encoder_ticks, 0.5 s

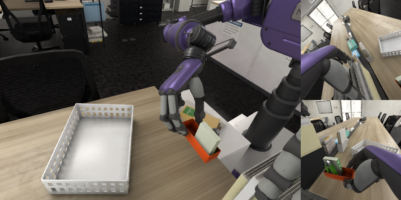R joints 68 37 -63 115 40 -66 91, 802 -42 122, 7 60 -80, 99 -12 0, 44, tips 26 44 217, 41 114 219, 10 115 219, -18 75 98, -39 73 89. L joints 96 32 -57 92 57 -99 48, 891 243 373, 0 0 -100, -100 0 0, 168, tips 26 19 216, 37 -182 218, 7 -183 219, -22 -184 213, -49 -181 180. Torso joints 312. Camera 1182 228 589, -46 -62 -63, -83 55 6
2820,2469,1330,3354,2501,1298,3086,44,26,44,217,41,114,219,10,115,219,-18,75,98,-39,73,89,3144,2407,1395,3095,2701,917,2596,168,26,19,216,37,-182,218,7,-183,219,-22,-184,213,-49,-181,180,312

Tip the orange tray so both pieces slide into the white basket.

2898,2510,1344,3251,2634,1314,2943,29,28,62,213,40,106,217,10,106,216,-18,76,97,-38,73,90,3143,2407,1395,3094,2701,917,2596,168,26,19,216,37,-182,218,7,-183,219,-22,-184,213,-49,-181,180,313
